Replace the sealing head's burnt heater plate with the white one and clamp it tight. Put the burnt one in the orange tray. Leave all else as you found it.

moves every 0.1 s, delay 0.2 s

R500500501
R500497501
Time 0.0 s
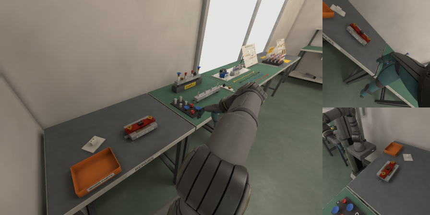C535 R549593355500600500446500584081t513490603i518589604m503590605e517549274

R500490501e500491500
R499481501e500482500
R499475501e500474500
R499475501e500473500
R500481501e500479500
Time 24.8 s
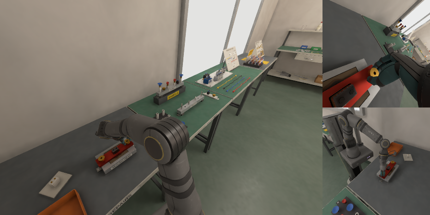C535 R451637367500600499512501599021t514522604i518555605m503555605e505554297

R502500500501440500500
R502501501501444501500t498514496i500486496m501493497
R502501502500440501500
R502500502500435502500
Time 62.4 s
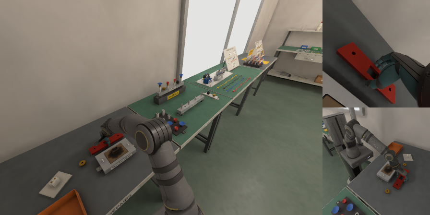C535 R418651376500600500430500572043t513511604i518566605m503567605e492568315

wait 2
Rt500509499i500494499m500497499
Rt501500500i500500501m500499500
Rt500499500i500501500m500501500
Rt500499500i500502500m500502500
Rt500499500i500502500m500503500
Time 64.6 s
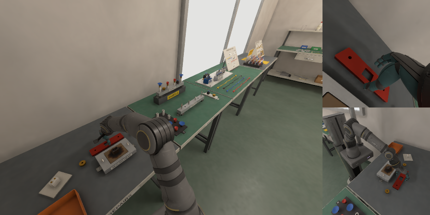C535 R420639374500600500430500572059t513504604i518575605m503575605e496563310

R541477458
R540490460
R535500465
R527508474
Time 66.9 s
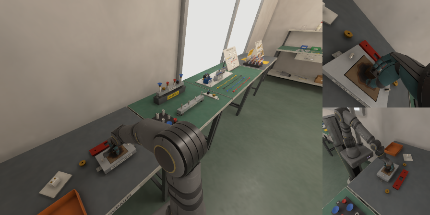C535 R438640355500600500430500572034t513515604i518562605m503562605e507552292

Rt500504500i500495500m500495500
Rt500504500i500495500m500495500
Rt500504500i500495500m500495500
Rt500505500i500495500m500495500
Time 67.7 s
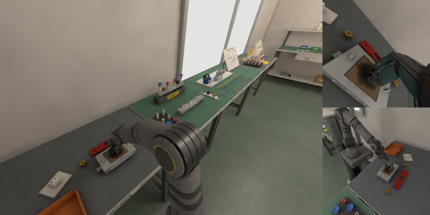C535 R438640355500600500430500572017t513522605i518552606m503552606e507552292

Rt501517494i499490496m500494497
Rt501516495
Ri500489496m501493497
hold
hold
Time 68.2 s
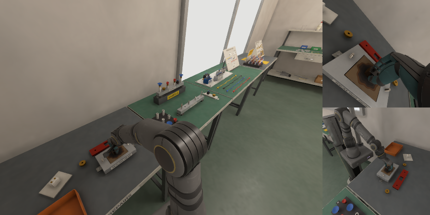C535 R438640355500600500430500572015t513524604i518551605m503552605e507552292

R500492501
R499485500
R496476494
R492472484
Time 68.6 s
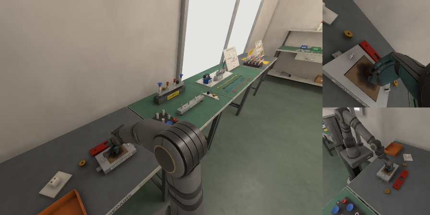C535 R438638355500600500430500572015t513524604i518551605m504551605e507552291

R485472468
R478476453
R473483442500501500500
R470490437
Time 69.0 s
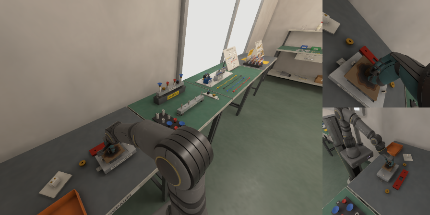C535 R434630347500600500430500572015t513524604i519551605m504551605e508550283

R469495435
R468498434
R468499434
R468499434t502516495m500494498
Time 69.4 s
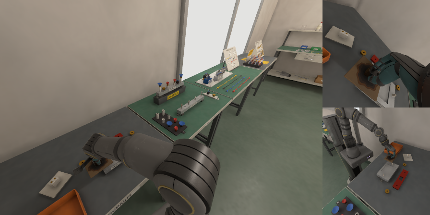C535 R423628325501600501431500572015t513524604i519551605m504551605e508550276

R468500434
R469500434
R469502436e479506526
R471504439499501501500
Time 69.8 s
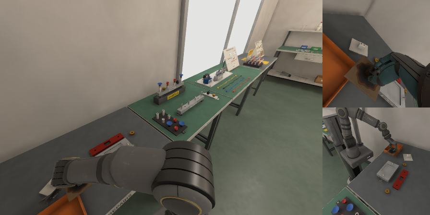C535 R415628307501600501431500572015t513524604i519551605m504552605e506550278

R474508446
R478512455
R485516468
R491517480
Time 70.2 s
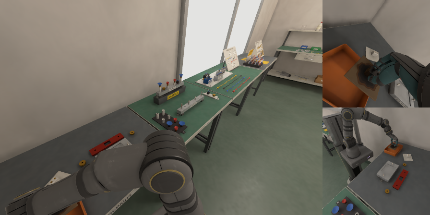C535 R406630289500600500431500573015t513524604i519551605m504552605e497553286

R496513491
hold
hold
hold
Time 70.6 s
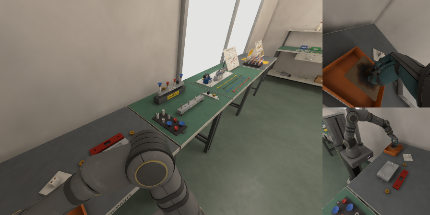C535 R403634283500600500431500573015t513524604i519551605m504552605e492555289

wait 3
R500509502500499500500
R499518503
R499528503
R499531502500499500500
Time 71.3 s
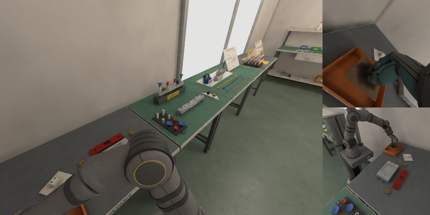C535 R403637284500600500431500572015t513524604i519551605m504552605e491556289

R500528501
R500521501
R501513501
hold
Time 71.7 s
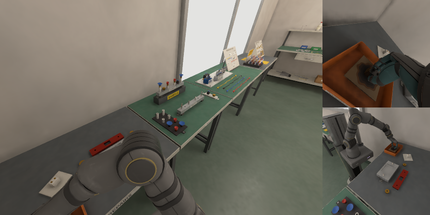C535 R403645284500600500430500572015t513524604i519551605m504552605e486558291

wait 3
Rt501508498i499495499m500497499
Rt500499500i500499500m500499500
Ri500501500m500501500
Rt500499500i500502500m500502500
Rt500499500i500502500m500503500
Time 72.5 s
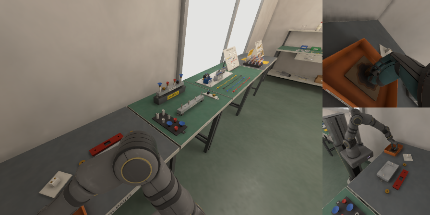C535 R403647284500600500430499572018t513522604i519552605m504552606e485559291

Rt500497500i500503500m500503500
Rt500494500i500507500m500507500
Rt500496500
Rt500499500
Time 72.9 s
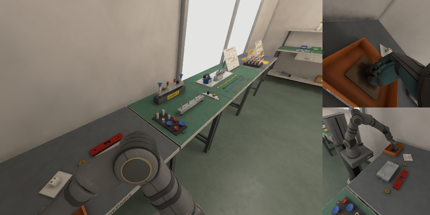C535 R403647284500600500430500572027t513518604i518558605m504558606e485559291

Ri499502500
Rm499500500
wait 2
R501488501t500495500i500505500m500505500
R500476502500499500500t500494500i500506500m500506500
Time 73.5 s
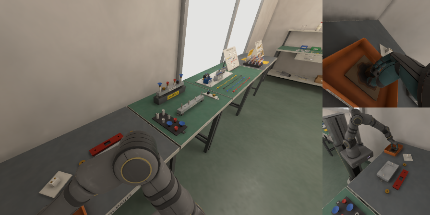C535 R403647284500600500430500572030t513518604i518561605m503560606e485559291

R495460508500495500500e519491499
R489451517500490500500
R478454532500484500500
R470464546500480500500
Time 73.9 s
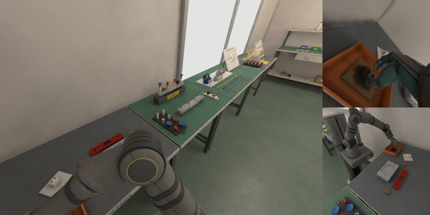C535 R402638286500600500428500569041t513513604i518566605m503566606e490556291

R462478556500476500500
R459489561500474500500
R459500562500474500500e480536552
R461509560500476501500e478543550
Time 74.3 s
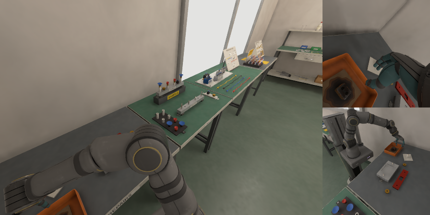C535 R389629303501600500412501547042t513512604i518566605m503566606e490560300

R468520550500480501500e479543542
R476528539501484501500e482539532
R486531523501489501500
R493528512
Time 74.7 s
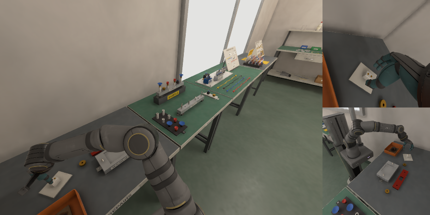C535 R380633316501600499404501529042t513512604i518566605m503566606e483573314

R498519504500497500500
hold
hold
hold
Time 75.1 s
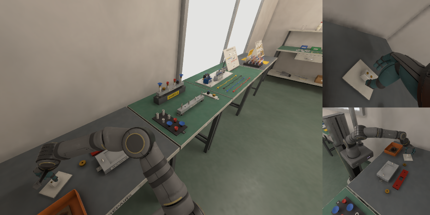C535 R378641319501600500403501523042t513512604i518566605m503566606e481577317

hold
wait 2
R500507502t500506500i500495500m500494500
R499515503500500501500
R499520503i500495500m500494500
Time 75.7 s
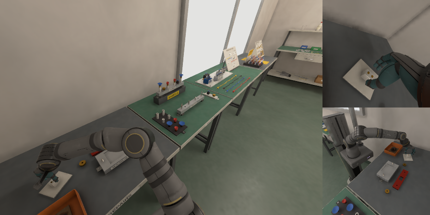C535 R378641319501600500403501523040t513513604i518566605m503565606e481578317

R499519501t500504500i500494500m500494500
R500513501t500504500i500494500m500494500
Rt500504500i500494500m500494500
Rt500504500i500494500m500494500
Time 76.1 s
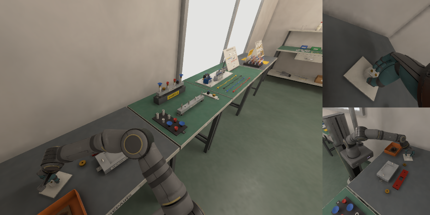C535 R378647320500600500403500523024t513520604i518557606m503556606e480579317

Rt500504500i500494500m500494500
Rt500504500i500494500m500494500
Rt500499500i500494500m500499499
Rt500506498i500496498m500497498
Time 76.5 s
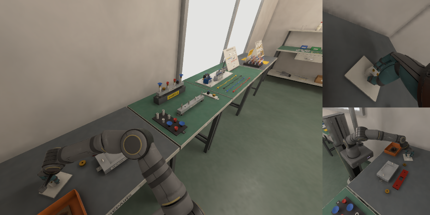C535 R378648320500600500403500523018t513522605i518552606m503551606e480579317

Rt501513496i500494497m501496497
Rt501519494i500491496m501494498
Rt501518495
Rm500494498
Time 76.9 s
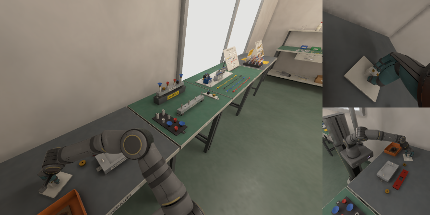C535 R378648320500600500403500523016t513523604i518550605m504551605e480579317

hold
hold
R501490500
R502480501500502500500
R507464504501504500500
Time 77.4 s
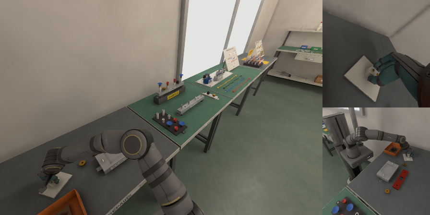C535 R378648320500600500403500523015t513523604i519551605m504551606e480579317

R515454509502507500500
R530451517502510500500
R544455526502513500500e541466491
R556467533503515500500e548465489
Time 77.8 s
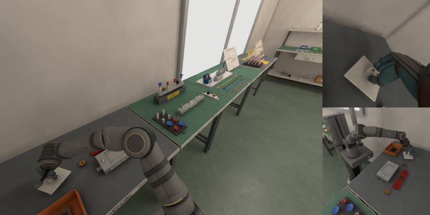C535 R381636322500600501404499529015t513523604i519551605m504551606e484573315

R562478537503516500500
R566489539503517500500
R567495539503518500500
R568499540503518501500
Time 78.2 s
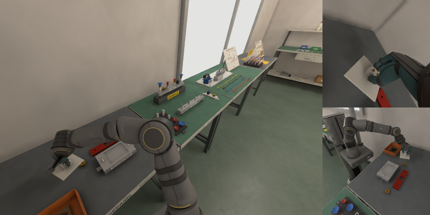C535 R399627333499600505410497544015t513523604i519551605m504551606e499562311

R568500540503517501500e535478466
R567502540503516501500e530483467
R564505538503515500500
R557510534502513500500
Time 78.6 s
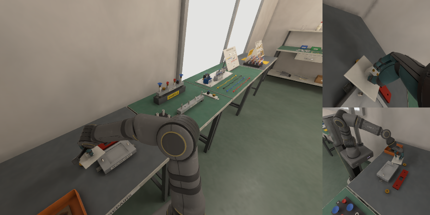C535 R419627345499600508420494560015t513523604i519551605m504551606e511555300

R548514528502510500500
R534518520501507500500
R521519512501505500500
R510515506t502516495i498490496
